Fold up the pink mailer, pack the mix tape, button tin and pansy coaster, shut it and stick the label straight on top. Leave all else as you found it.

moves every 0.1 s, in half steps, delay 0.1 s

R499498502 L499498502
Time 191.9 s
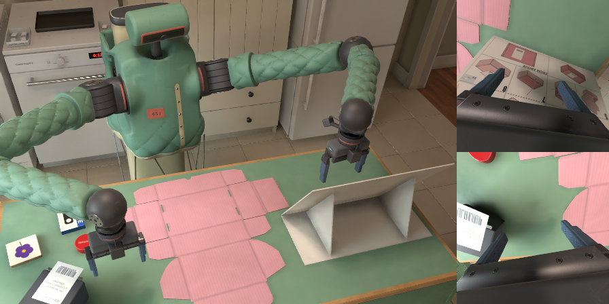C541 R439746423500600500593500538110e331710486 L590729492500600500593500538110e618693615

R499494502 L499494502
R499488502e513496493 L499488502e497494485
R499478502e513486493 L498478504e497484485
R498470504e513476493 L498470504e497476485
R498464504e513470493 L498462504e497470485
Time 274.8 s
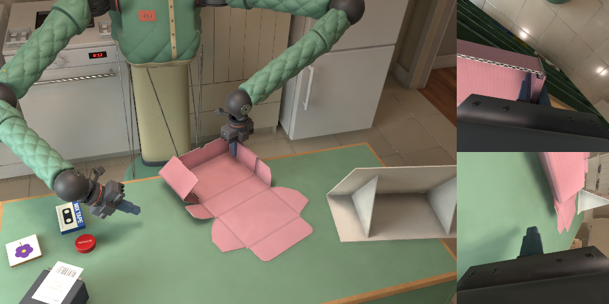C541 R442758480575564517563423514000e316718566 L516767557499600500581500559009e606657628

L505496464498524500500
L505496464498522500500
L505496464498522500500e479504472
L503496464498524500500e479504472
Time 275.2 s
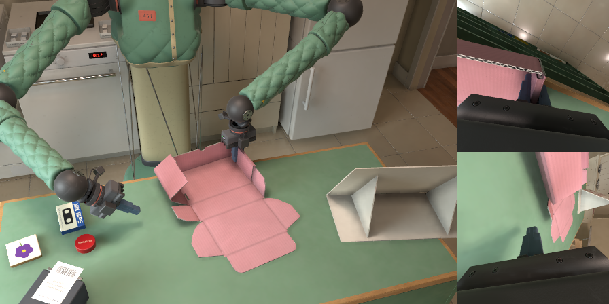C541 R442758480575564517563423514000e316718566 L517767549500600500590500544009e604658625

L503496464498524500500e479506472
L505496464500520500500
L505496464498516500500
L504498466498512502500
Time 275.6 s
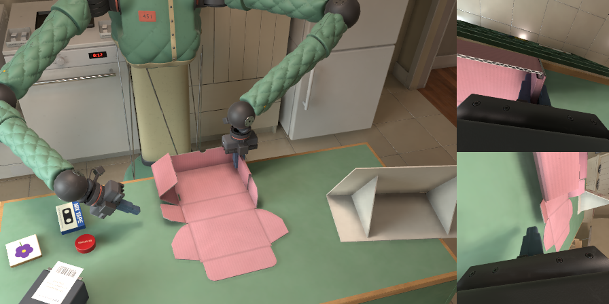C541 R442758480575564517563423514000e316718566 L518767541500600500596500528009e601657621

L505498464498508502500
L504498466
L502498480
L501496494
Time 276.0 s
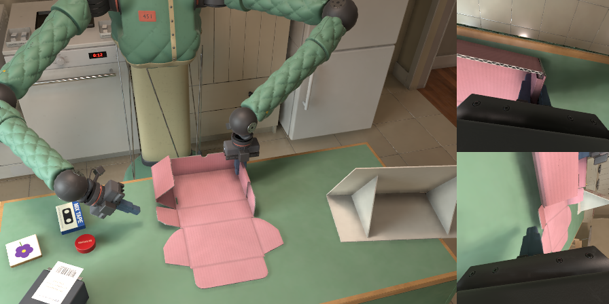C541 R442758480575564517563423514000e316718566 L519767533500600500598500522009e598659617

hold
hold
hold
hold
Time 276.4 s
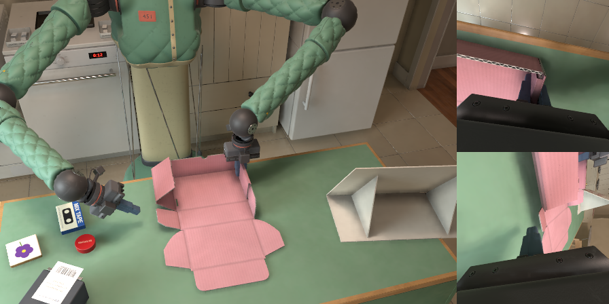C541 R442758480575564517563423514000e316718566 L519767532500600500598500522009e598659617

L500496502500502500500
hold
hold
hold
R511516506
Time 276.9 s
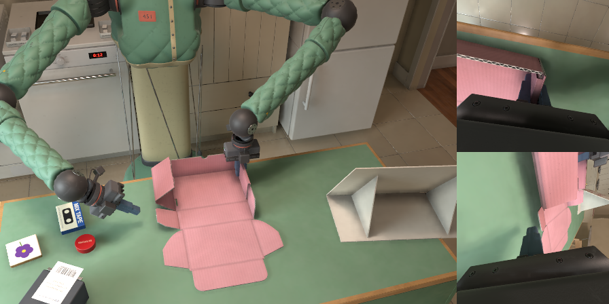C541 R442758480575564517563423514000e316718566 L519767532500600500598500521009e598659617

R522536510
R532544512
R535540511e541522489
R539524511e539514487 Le492502486
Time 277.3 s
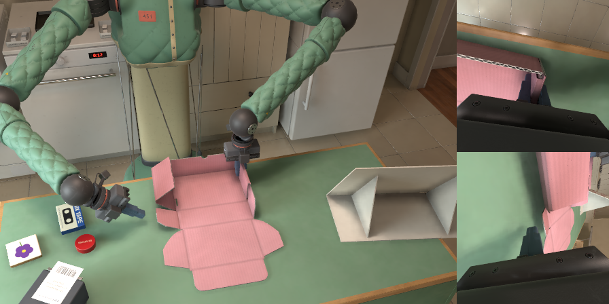C541 R446764481575564517563423514000e319721566 L519767532500600500598500521009e598659617

R539506511
R541494512
R539488511
R533478510497502507500
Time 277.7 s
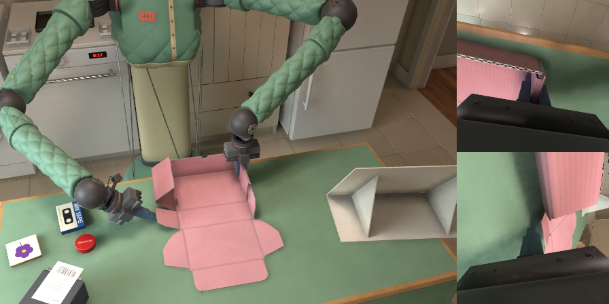C541 R454768483575564517563423513000e324723565 L519767532500600500598500521009e598658617

R529468509495502513500
R527462509497500518500
R525464507498498520500 L500496502
R517476505497498514500
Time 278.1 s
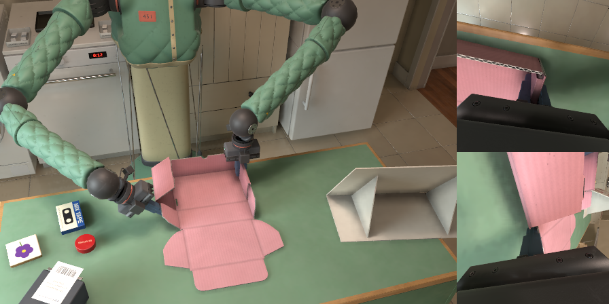C541 R461763485569570515569429515000e327717561 L519767532500600500598500521009e598658617

R504490503
hold
hold
hold
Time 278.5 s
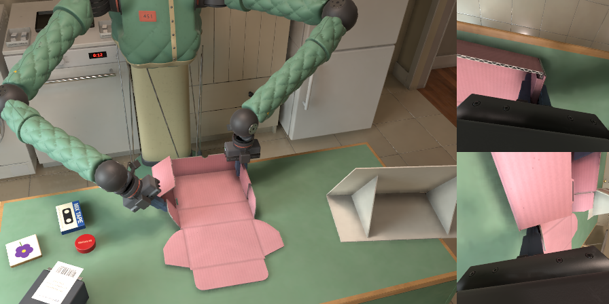C541 R463760485565575515573434516000e329714559 L519767532499600500598501521009e598658617

R524488502499498514500e550474475
R550482505500496531500
R566484508500496535500
R561500512498496530500
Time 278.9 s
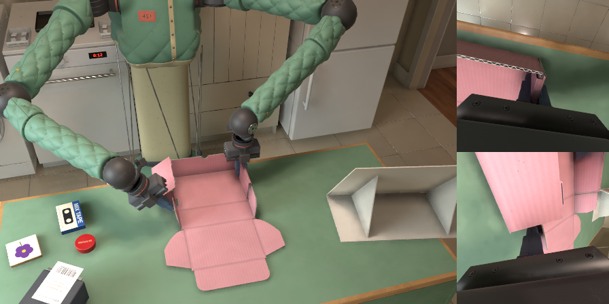C541 R468758485557581516579441517000e336708555 L519767532500600500597500522009e598658617

R554514514498496524500
R544526512498498522500
R535540511496500520500
R529544509495500517500e569502491
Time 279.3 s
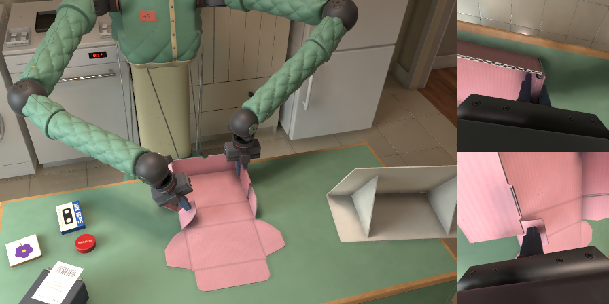C541 R479762487539590516589458519000e352703550 L519767532500600500598500522009e598658617

R515528507
R506506503
R498500502500500500500
hold
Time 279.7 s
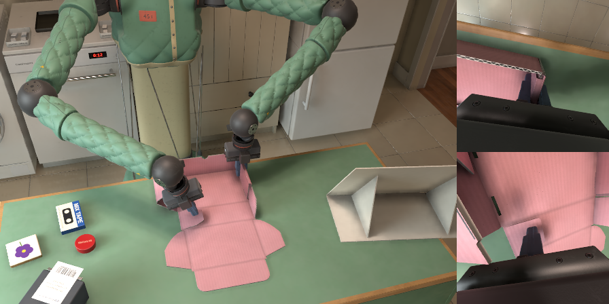C541 R483768488532594514592466520000e359702548 L519767532500600500598500522009e597658617

hold
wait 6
R495496503500500498500
R482472499502500490500
R466444496503500482500
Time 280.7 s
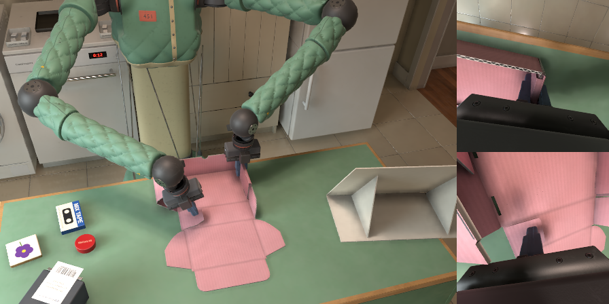C541 R483768488532594514592466520000e359702548 L519767532500600500598500521009e598658617

R459428492504500480500
R462424495503500482500e469494504
R476422498502500488500e484486501
R487422504499496494500e499480496
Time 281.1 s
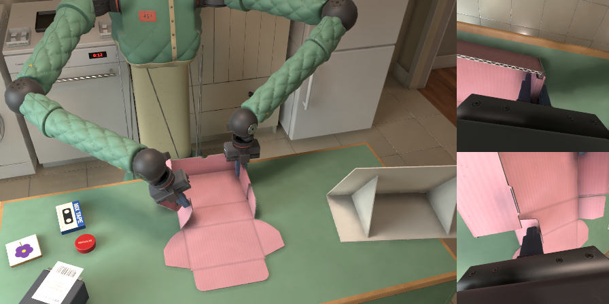C541 R476755487543589516587454519000e347701550 L519767532500600500598500521009e598658617

R507446536486474499500e507482495
R524468568469450502500e511482494
R531480583463438503500
R527482584463436503534
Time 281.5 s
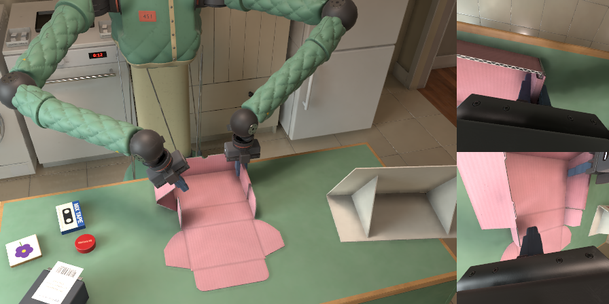C541 R477744493542590515581456539000e344695550 L519767532500600500598500521009e598658617

R517488581467432502500
R511492580467426500500e509496498
R508496577470422498500
R504498574470424498500
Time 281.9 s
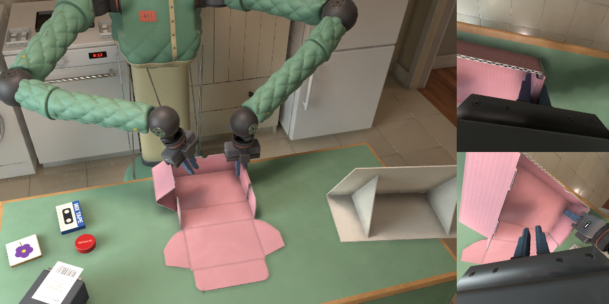C541 R482742511535593510548473583023e344692549 L519767532500600500598500521009e598658617

R504500576472424497500
R504502574474430497500e506504499
R511514573480444498500e511504498
R516522566486464499500e519514497
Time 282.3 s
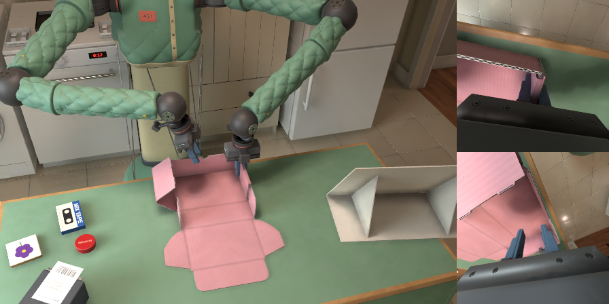C541 R484743526531595508496493600034e343692550 L519767532500600500598500521009e598658617

R512518545492480500500
hold
hold
hold
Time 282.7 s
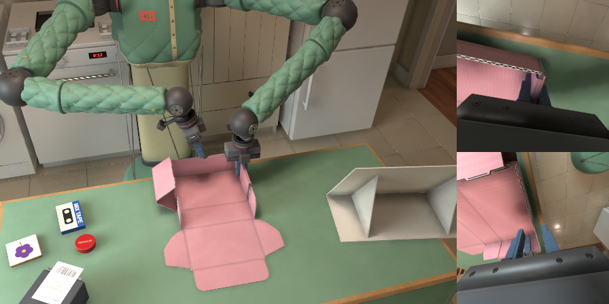C541 R486746535530595506478500598034e344693549 L519767532500600500598500521009e597658617

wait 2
R498498502
hold
R496498501
hold
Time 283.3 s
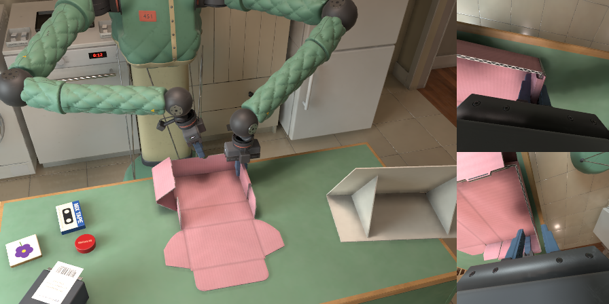C541 R486746535530595506479500598034e344693549 L519767532500600500598500521009e598658617

hold
hold
R511532506500500498496
R523568508
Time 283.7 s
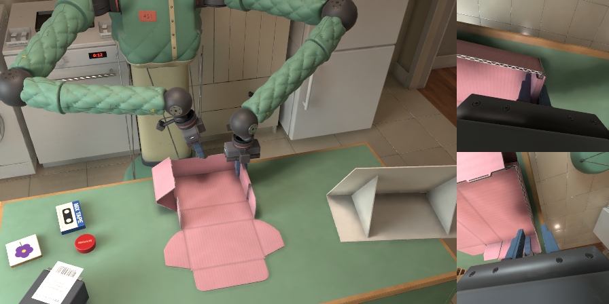C541 R486747535530595506479500598034e344693549 L519767532500600500598500521009e598658617

R525578509
R521566506e535536500
R517560507
R515554507
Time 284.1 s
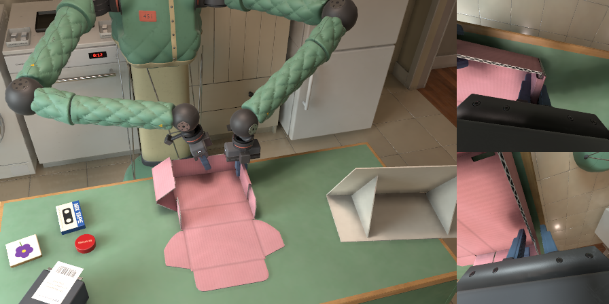C541 R492763536530595507479500598030e349701550 L519767532500600500598500521009e598658617

R507530503
R502510502
hold
R498496502500500500470
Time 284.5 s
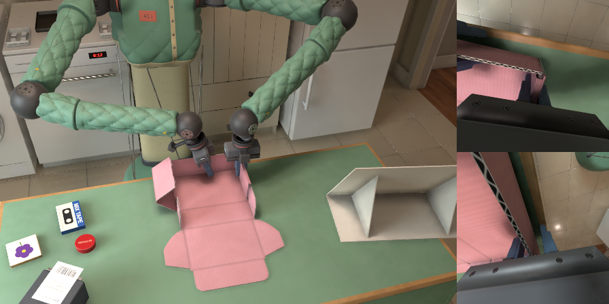C541 R493769537531595507479500598030e352705550 L519767532500600500598500521009e597658616

hold
hold
hold
hold
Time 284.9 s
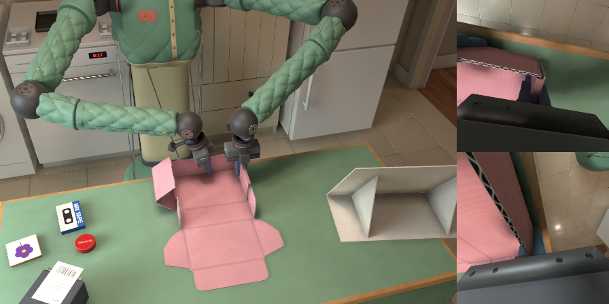C541 R493769537530595507479500598003e352705550 L519767532500600500598500521009e597658616

R497500504
R497504504
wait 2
L498490500500498500508
L498486500
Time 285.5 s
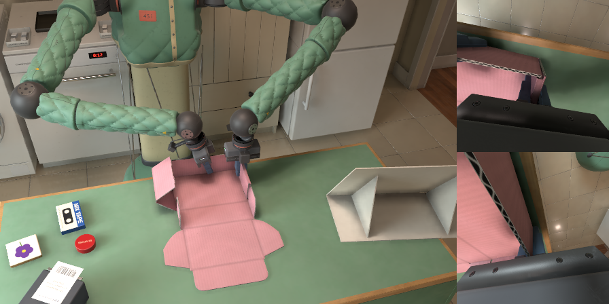C541 R493769537530595506479500598003e352705550 L519767532500600500598500521009e597658616

L498476502
L498466502
L498458502
L496454501499500504508
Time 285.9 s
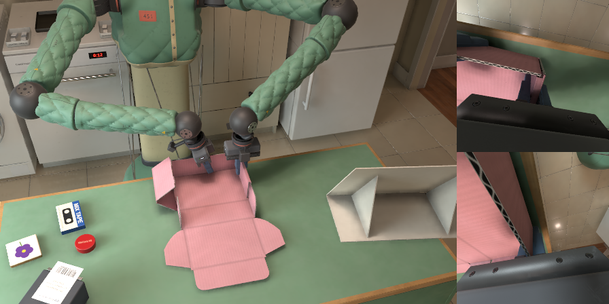C541 R494768537533594506479501598003e351706550 L519765532501600500598499521011e598657617

L496452499
L498456500497500504508
L496466499
L498480502500500502500
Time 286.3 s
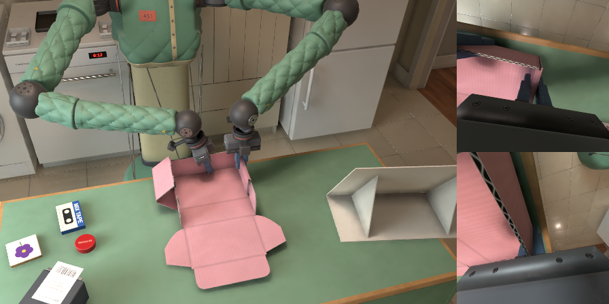C541 R494768537532595506479501598003e351705550 L519758532500600500598500521012e599654619

hold
L500494502500500500508
hold
L498494502
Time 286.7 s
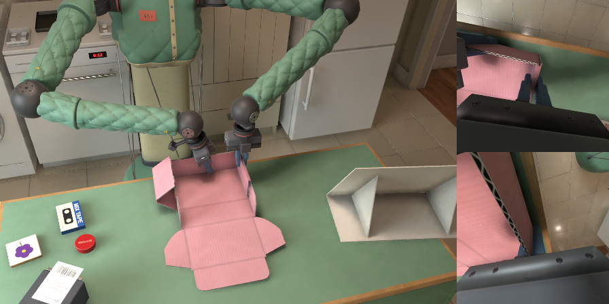C541 R493769537529596506479500598003e352704550 L519756532499600499598501521011e599654619

L498486502500500500508e492498490
L498476502e495494495
L498470502e495494495
L500470502
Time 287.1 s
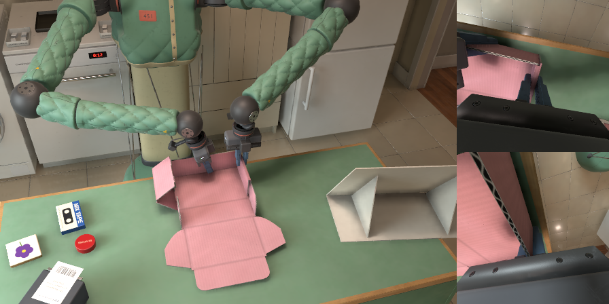C541 R493768537530595506479501598003e352705550 L519755532500600500598500521011e599652619

L500470500
L500474500
L500474500
L498480502
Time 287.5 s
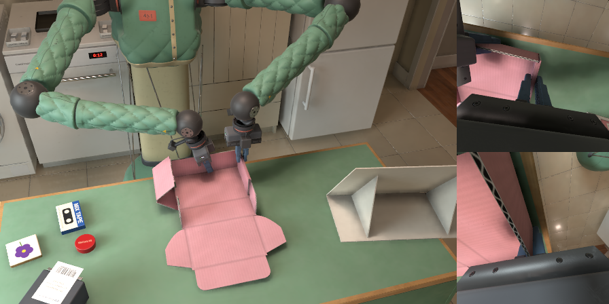C541 R494768537531595506479501598003e352705550 L519751532500600500598500521011e599650620

L498480502
L498482502
L498488502500500500508
L497496504500500500508
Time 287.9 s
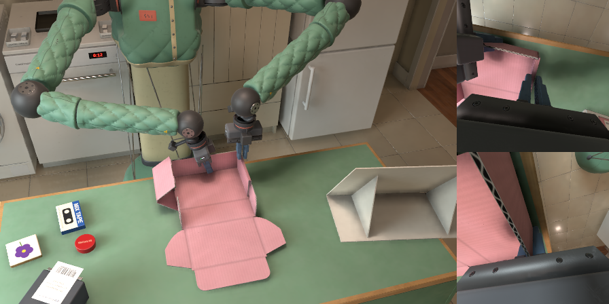C541 R493769537528596506478500598003e353704550 L519748532499600499598501521009e600649621

hold
L498498502500500500497
hold
hold
